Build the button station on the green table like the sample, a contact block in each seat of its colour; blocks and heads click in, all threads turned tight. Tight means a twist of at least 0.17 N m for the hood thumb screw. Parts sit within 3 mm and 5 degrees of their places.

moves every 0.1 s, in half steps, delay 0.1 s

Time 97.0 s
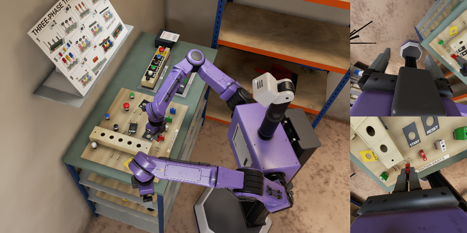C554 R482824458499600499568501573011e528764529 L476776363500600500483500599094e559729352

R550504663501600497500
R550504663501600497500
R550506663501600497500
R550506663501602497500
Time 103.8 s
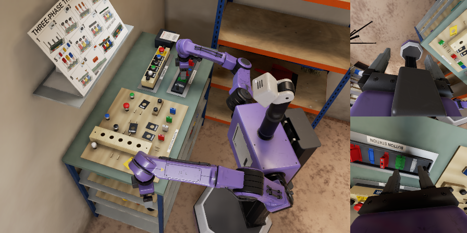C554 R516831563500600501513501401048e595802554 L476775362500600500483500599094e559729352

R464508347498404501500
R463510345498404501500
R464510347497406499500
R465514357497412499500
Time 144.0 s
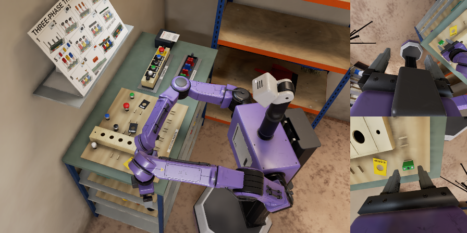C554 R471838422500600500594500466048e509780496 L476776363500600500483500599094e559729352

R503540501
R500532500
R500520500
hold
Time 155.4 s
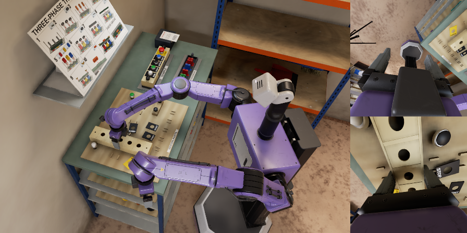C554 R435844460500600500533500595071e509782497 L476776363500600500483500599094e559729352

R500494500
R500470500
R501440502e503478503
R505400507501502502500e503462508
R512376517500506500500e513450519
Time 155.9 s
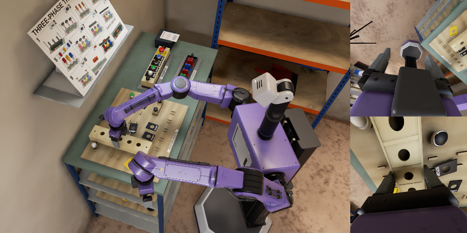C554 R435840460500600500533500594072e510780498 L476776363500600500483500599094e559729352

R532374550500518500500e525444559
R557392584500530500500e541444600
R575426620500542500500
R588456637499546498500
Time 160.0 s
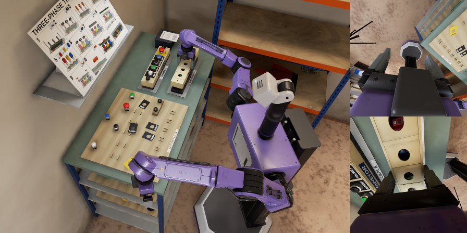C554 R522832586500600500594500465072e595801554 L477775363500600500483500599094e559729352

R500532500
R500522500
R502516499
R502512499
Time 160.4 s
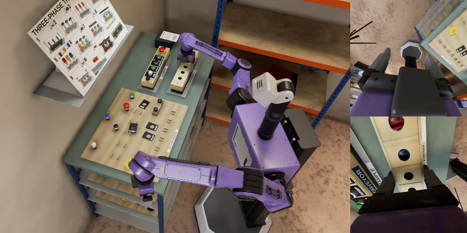C554 R521838586500600500594500465072e596804553 L476775363500600500483500599094e559729352

R500510500
R500508500
hold
R500502500500500500500
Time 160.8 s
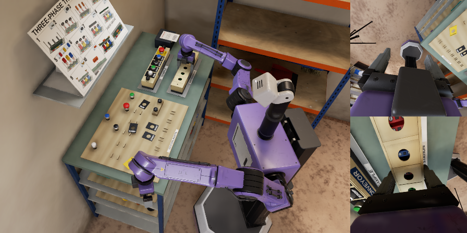C554 R521840586500600500594500466072e596804553 L476775363500600500483500599094e559729352

hold
hold
hold
R500500500
hold
hold
hold
R500498500
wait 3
R500500500500500500512
hold
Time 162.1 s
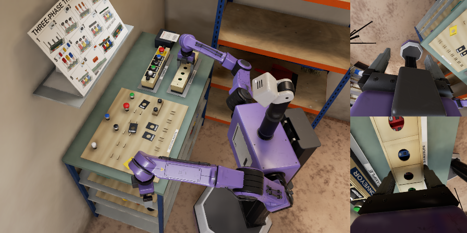C554 R521840586500600500594500466072e596804553 L476775363500600500483500599094e559729352

hold
hold
R500494500
R502474499
R497450492500496500500
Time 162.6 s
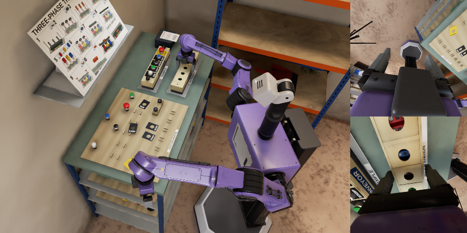C554 R521840586500600500594500466084e596804553 L476775363500600500483500599094e559729352

R485430469500484500500
R466428440500468500500
R448448406500450500500
R434474383500436500500
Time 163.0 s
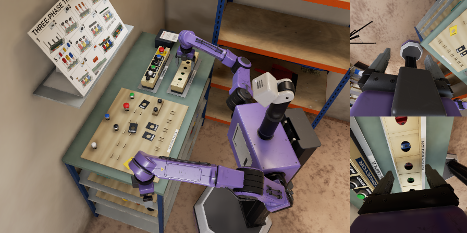C554 R519830582500600500596500473084e594800554 L477775363500600500483500599094e559729352

R428496371500428500500
R426508367500426500500
R426514365500426500500
R426516365500426500500
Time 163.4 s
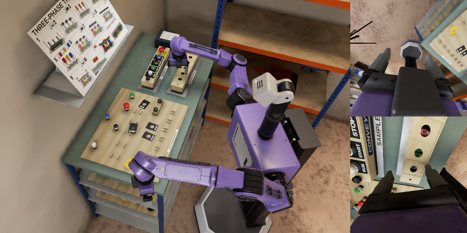C554 R508827562500600500599500511084e587797556 L476775363500600500483500599094e559729352

R426518365498426501500
R426518365498426501500
R426520365498426501500
R426520367499428503500
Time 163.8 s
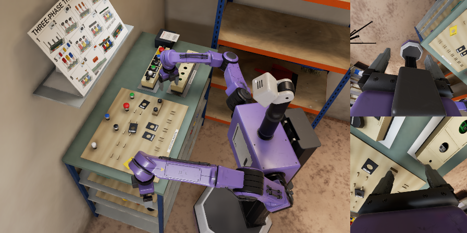C554 R495830540501600500585499552084e575793556 L476775363500600500483500599094e559729352

R430522376499432503500
R438526388499440503500
R451528413498452501500
R466528438498466501500
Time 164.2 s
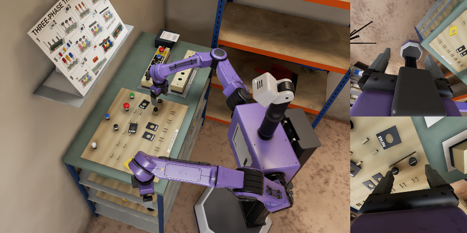C554 R483834519500600500558499581084e559785553 L476775363500600500483500599094e559729352

R480520467
R490510484499492503500
hold
hold
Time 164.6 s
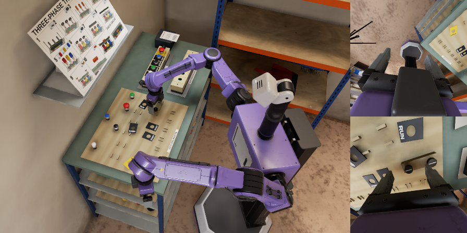C554 R478838511501600500545500589084e552783551 L476776363500600500483500599094e559729352

hold
hold
hold
R501500502500500500460
R501500502500500500460
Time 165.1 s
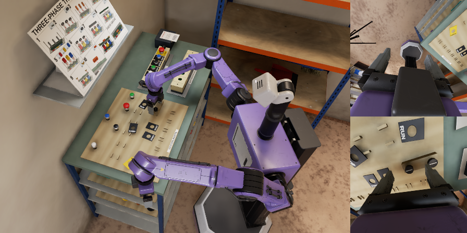C554 R478838511500600500545500589084e552783551 L476776363500600500483500599094e559729352

R500500500500500500460
R500500500500500500486
R500502500
R501514502
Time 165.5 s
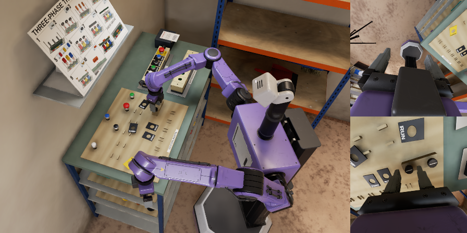C554 R478838511500600500545500589044e552783551 L476775363500600500483500599094e559729352

R501526502
R503530501
R502526499
hold
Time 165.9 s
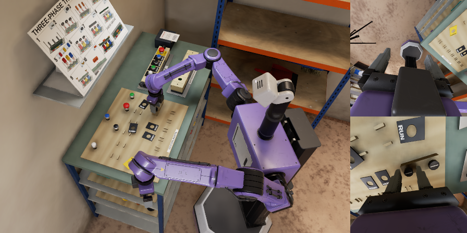C554 R478842511500600500545500589040e552783551 L476775363500600500483500599094e559729352

R500506500
hold
R500500500
hold
R500500500500500500472
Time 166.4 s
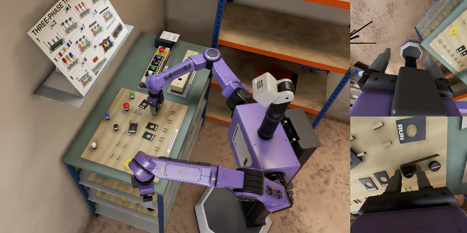C554 R478843511500600500545500589040e552783551 L476775363500600500483500599094e559729352

hold
hold
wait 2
R500482500
R500454500
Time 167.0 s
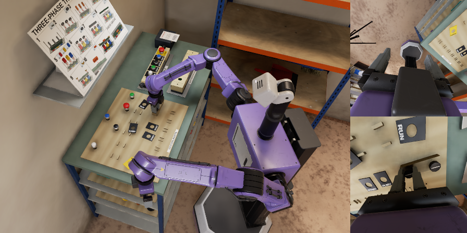C554 R478843511500600500545500589023e552783551 L476775363500600500483500599094e559729352

R514426516
R535408545
R560414583
R582432613
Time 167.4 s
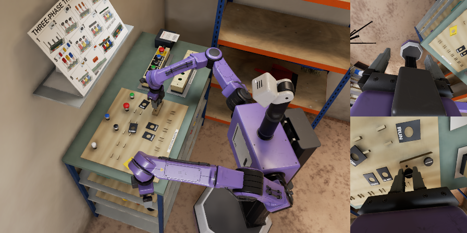C554 R480833513500600500545501589023e555783552 L476776362500600500483500599094e559729352

R593458629501502497500
R597474634
R591488623
R580496610
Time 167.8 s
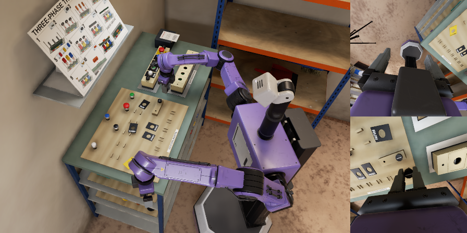C554 R495824533499600499546501589023e572793556 L476775363500600500483500599094e559729352

R567508589
R552518571
R536524549
R520522527
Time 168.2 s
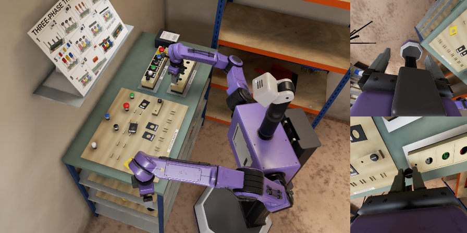C554 R507824549500600500546501589023e584801555 L476775363500600500483500599094e559729352

R508516512
hold
hold
hold
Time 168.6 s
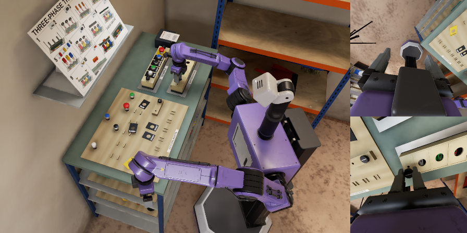C554 R509827553500600500546500589023e587803555 L476775363500600500483500599094e559729352

hold
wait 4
R499510498
R499518498
R499520498
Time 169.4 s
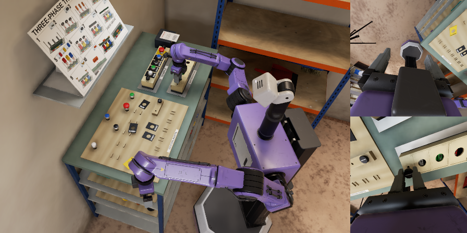C554 R509828552500600500546500589023e587803555 L476775363500600500483500599094e559729352

R500514500
R500514500
R500512500
hold
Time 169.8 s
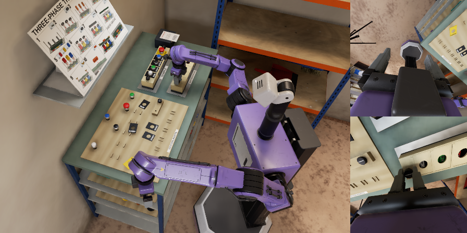C554 R509831552500600500546500589023e588805554 L476775363500600500483500599094e559729352

R500506500
R500502500
hold
hold
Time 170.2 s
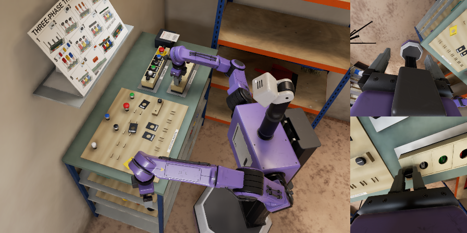C554 R509832552500600500546500589023e588806554 L476775363500600500483500599094e559729352

R500500500501548502500
R502502499501596502500
R502502499500632500500
R502502499500642500500
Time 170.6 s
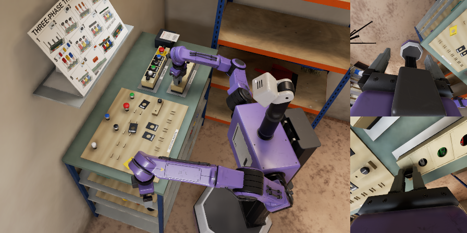C554 R509832552500600500571500570023e589804554 L476775363500600500483500599094e559729352

R502502499500646500500
R502502499500648500500
R502502499500648500500
R502502499500648500500e505476502
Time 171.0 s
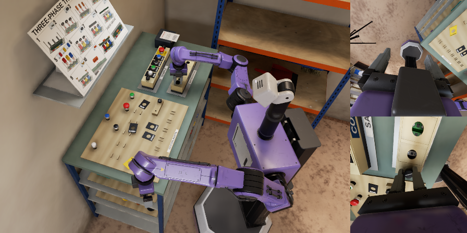C554 R509832552500600500600500493023e591798555 L476775363500600500483500599094e559729352

R502502499500648500500
R502502499500648500500
R502502499500646500500
R501502497500646500500
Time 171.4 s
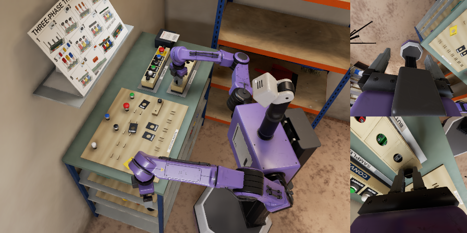C554 R509832552500600500559500420023e592794555 L476775363500600500483500599094e559729352

R501502497500648500500
R501502497500648500500
R499502498500648500500
R499502498500646500500
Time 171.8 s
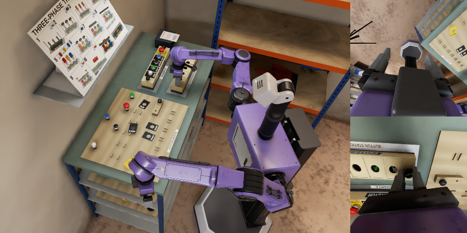C554 R510832552500600500478500402023e592789556 L476775363500600500483500599094e559729352

R499502498500648500500e502478499
R499502498500648500500
R499502498500648500500
R499502498500640500500
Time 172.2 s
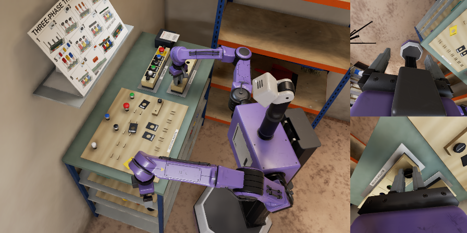C554 R509832552500600500412500453023e593785556 L476775363500600500483500599094e559729352

R500502500500600500500
R500502500500554500500
hold
hold
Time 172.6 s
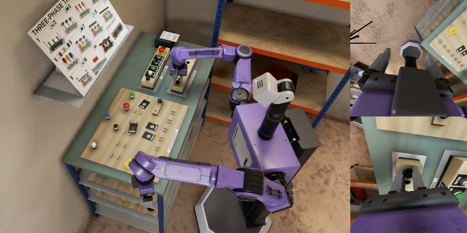C554 R509832552500600500400500505023e593781555 L476775363500600500483500599094e559729352

hold
hold
R500502500500452500510
R502502499500404500500
R502500499500366500500
